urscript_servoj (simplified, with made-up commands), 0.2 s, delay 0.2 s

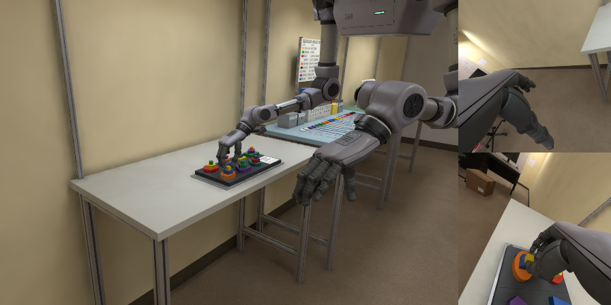R joints -12 2 91 15 -34 -13, 417 -255 922, 13 8 -99, 98 11 14, 18, tips 15 31 124, 22 68 125, 5 60 124, -12 42 58, -28 40 52. L joints -3 20 105 22 -58 -7, 493 357 1074, 12 3 -99, -98 18 -11, 96, tips 15 12 123, 26 -105 124, 5 -106 125, -16 -106 122, -40 -102 103. Torso joints 726. Base. Camera 908 787 1340, -41 -86 -31, -91 42 2
right: servoj([-0.2139, 0.0336, 1.5795, 0.2643, -0.5961, -0.2271])
right: rq_move(208)
right: set_thumb([0.015, 0.031, 0.124])
right: set_index([0.022, 0.068, 0.125])
right: set_middle([0.005, 0.060, 0.124])
right: set_ring([-0.012, 0.042, 0.058])
right: set_little([-0.028, 0.040, 0.052])
left: servoj([-0.0439, 0.3489, 1.8342, 0.3852, -1.0141, -0.1162])
left: rq_move(0)
left: set_thumb([0.015, 0.012, 0.123])
left: set_index([0.026, -0.105, 0.124])
left: set_middle([0.005, -0.106, 0.125])
left: set_ring([-0.016, -0.106, 0.122])
left: set_little([-0.040, -0.102, 0.103])
set_torso([0.726])
set_base([0.000, 0.000, 0.0000])

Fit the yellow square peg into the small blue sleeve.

right: servoj([-0.2554, 0.0380, 1.7809, 0.2181, -0.7503, -0.1630])
right: rq_move(115)
right: set_thumb([0.015, 0.013, 0.124])
right: set_index([0.024, 0.085, 0.125])
right: set_middle([0.005, 0.080, 0.125])
right: set_ring([-0.012, 0.040, 0.066])
right: set_little([-0.027, 0.038, 0.059])
set_base([0.000, 0.000, -0.0001])
